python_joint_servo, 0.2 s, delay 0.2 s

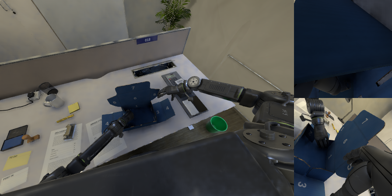R joints 42 68 -69 100 122 -37 -73, 447 -224 908, 9 25 -96, 31 91 26, 81, tips 13 -11 103, 18 90 104, 4 90 105, -10 90 103, -23 86 87. L joints 9 26 -53 93 -6 -26 -24, 454 50 760, 69 15 -71, -21 98 0, 2, tips 9 -28 105, 19 -43 106, 4 -42 104, -10 -40 101, -23 -40 91. Torso joints 801. Base. Camera 120 -17 1459, 54 -13 -83, -23 -97 0
right.servo_j([0.735, 1.185, -1.205, 1.754, 2.123, -0.646, -1.266])
right.gripper.move(0.081)
right.move_thumb(0.013, -0.011, 0.103)
right.move_index(0.018, 0.090, 0.104)
right.move_middle(0.004, 0.090, 0.105)
right.move_ring(-0.010, 0.090, 0.103)
right.move_little(-0.023, 0.086, 0.087)
left.servo_j([0.151, 0.457, -0.928, 1.626, -0.096, -0.454, -0.425])
left.gripper.move(0.002)
left.move_thumb(0.009, -0.028, 0.105)
left.move_index(0.019, -0.043, 0.106)
left.move_middle(0.004, -0.042, 0.104)
left.move_ring(-0.010, -0.040, 0.101)
left.move_little(-0.023, -0.040, 0.091)
torso.move(0.801)
base.move(0.000, 0.000, 0.000)

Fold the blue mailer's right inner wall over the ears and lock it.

right.servo_j([0.584, 1.222, -1.111, 1.704, 2.313, -0.626, -1.543])
right.gripper.move(0.074)
right.move_thumb(0.013, -0.003, 0.104)
right.move_index(0.018, 0.077, 0.105)
right.move_middle(0.004, 0.080, 0.105)
right.move_ring(-0.010, 0.082, 0.103)
right.move_little(-0.023, 0.078, 0.091)
left.servo_j([0.164, 0.480, -0.945, 1.617, -0.071, -0.429, -0.431])
left.gripper.move(0.000)
left.move_thumb(0.015, -0.046, 0.099)
left.move_index(0.017, -0.033, 0.102)
left.move_middle(0.004, -0.041, 0.103)
left.move_ring(-0.010, -0.039, 0.102)
left.move_little(-0.023, -0.041, 0.091)
